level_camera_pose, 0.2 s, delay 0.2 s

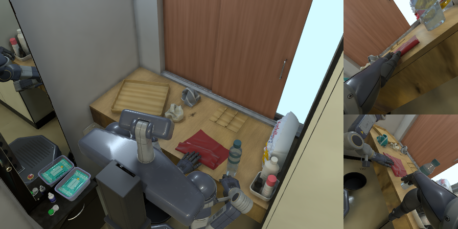R 232 1302 751, -2 98 20, -11 -20 97, 96, tips 15 -12 123, 21 106 124, 4 106 125, -13 107 122, -28 104 102. L 88 1478 990, 26 90 35, -54 44 -71, 29, tips 56 -104 74, 26 -143 96, 4 -152 103, -18 -145 97, -40 -123 85. Base. Camera 2235, -1 72 70, 100 1 0
R558825438498598520489480597096t500500500i500500500m500500500r500500500l500500500 L522870497526590535446544429029t500500500i500500500m500500500r500500500l500500500 B500500500

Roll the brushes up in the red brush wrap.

L523863499526590534445543428030t500499500m500498499
